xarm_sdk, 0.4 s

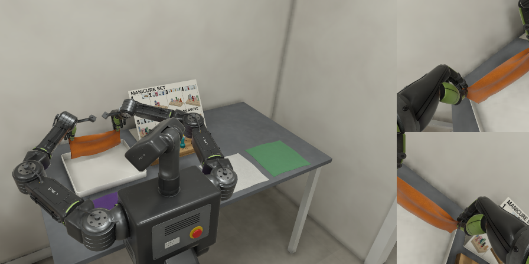R 704 -52 159, 21 1 -98, 98 6 21, 0, tips 15 38 125, 22 52 126, 4 49 126, -12 47 122, -28 49 110. L 703 160 162, 23 -1 -97, -97 7 -23, 0, tips 15 -42 122, 21 -54 125, 4 -53 124, -12 -50 122, -28 -52 109. Base. Camera -646 335 967, 72 -46 -51, -52 -85 5
right.set_servo_cartesian([703.9, -51.5, 159.0, 167.8, 0.2, 93.6])
right.set_gripper_position(0)
right.move_thumb(14.9, 37.7, 125.1)
right.move_index(21.5, 52.2, 126.2)
right.move_middle(4.5, 49.4, 126.0)
right.move_ring(-12.3, 47.2, 121.7)
right.move_little(-27.7, 49.1, 109.6)
left.set_servo_cartesian([702.8, 160.5, 162.4, -166.8, 0.1, -93.9])
left.set_gripper_position(0)
left.move_thumb(15.1, -41.7, 122.4)
left.move_index(21.2, -54.4, 124.7)
left.move_middle(3.7, -52.6, 123.6)
left.move_ring(-12.5, -49.6, 121.9)
left.move_little(-27.9, -51.6, 109.4)
base.move(0.0, 0.0, 0.0)

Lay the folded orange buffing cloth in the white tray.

right.set_servo_cartesian([734.3, -52.2, 122.3, 158.4, 0.1, 93.5])
right.move_thumb(17.6, 62.0, 115.2)
right.move_index(19.8, 38.7, 121.1)
right.move_middle(4.7, 42.7, 122.1)
right.move_ring(-12.8, 47.8, 121.7)
right.move_little(-27.6, 49.1, 109.6)
left.set_servo_cartesian([733.0, 160.9, 127.5, -157.3, 0.2, -93.6])
left.move_thumb(17.0, -56.0, 116.5)
left.move_index(19.9, -45.1, 121.1)
left.move_middle(4.0, -51.1, 123.0)
left.move_ring(-12.5, -50.3, 121.9)
left.move_little(-27.8, -51.6, 109.4)
base.move(-0.2, -0.2, 0.0)
